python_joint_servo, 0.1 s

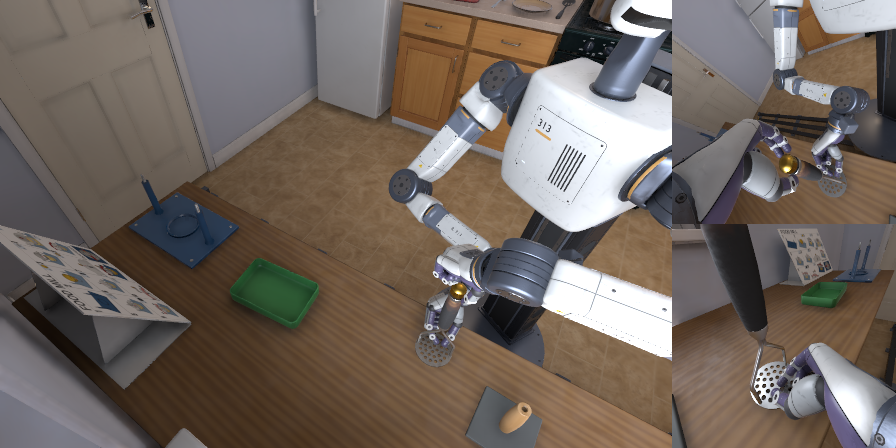R joints 37 9 -93 105 -17 -93 145, 421 112 14, 42 54 -73, 79 -61 0, 0, tips 20 36 123, 17 55 122, 6 44 72, -10 41 64, -22 39 58. L joints 102 51 -99 110 126 -64 -53, 442 122 258, 0 0 -100, 23 97 0, 33, tips 15 -22 125, 24 -70 125, 7 -71 125, -10 -40 66, -22 -39 60. Torso joints 672. Base. Camera 829 372 854, -31 -61 -73, -89 45 0
right.servo_j([0.651, 0.153, -1.622, 1.838, -0.304, -1.631, 2.537])
right.gripper.move(0.000)
right.move_thumb(0.020, 0.036, 0.123)
right.move_index(0.017, 0.055, 0.122)
right.move_middle(0.006, 0.044, 0.072)
right.move_ring(-0.010, 0.041, 0.064)
right.move_little(-0.022, 0.039, 0.058)
left.servo_j([1.789, 0.898, -1.723, 1.912, 2.204, -1.114, -0.926])
left.gripper.move(0.033)
left.move_thumb(0.015, -0.022, 0.125)
left.move_index(0.024, -0.070, 0.125)
left.move_middle(0.007, -0.071, 0.125)
left.move_ring(-0.010, -0.040, 0.066)
left.move_little(-0.022, -0.039, 0.060)
torso.move(0.672)
base.move(0.000, 0.000, 0.000)

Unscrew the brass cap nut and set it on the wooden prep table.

right.servo_j([0.647, 0.153, -1.625, 1.818, -0.296, -1.622, 2.537])
right.gripper.move(0.009)
right.move_thumb(0.015, 0.030, 0.124)
right.move_index(0.015, 0.063, 0.125)
right.move_little(-0.021, 0.039, 0.058)
left.servo_j([1.720, 0.764, -1.653, 1.743, 2.305, -1.403, -1.341])
left.move_thumb(0.015, -0.023, 0.125)
left.move_little(-0.021, -0.039, 0.060)
torso.move(0.671)
